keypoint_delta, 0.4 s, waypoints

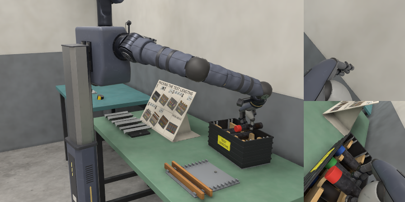R 439 467 1274, 21 98 7, -34 0 94, 24, tips 15 27 124, 25 66 126, 6 66 125, -10 43 56, -22 42 51. L 9 127 1992, 96 24 -16, -17 1 -99, 96, tips 15 12 123, 21 -106 124, 4 -106 125, -13 -107 122, -28 -104 102. Base. Camera 637, 0 26 97, 100 1 0

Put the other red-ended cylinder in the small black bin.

R497534501498500514509500486t502531488i498485495m499484493r500500500l500500500 L498500500501500501501500501 B500500500
